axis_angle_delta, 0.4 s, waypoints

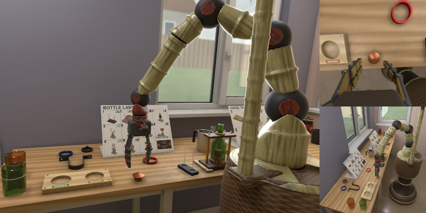R 375 413 92, 0 0 -100, 4 -100 0, 71. Base. Camera -522 642 486, 93 -33 -16, -32 -94 6

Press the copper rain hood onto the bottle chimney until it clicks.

position: 0.0 0.0 -0.4; rotation: 0.91 -0.42 0.03 0.3
base: 0.0 0.0 0.0
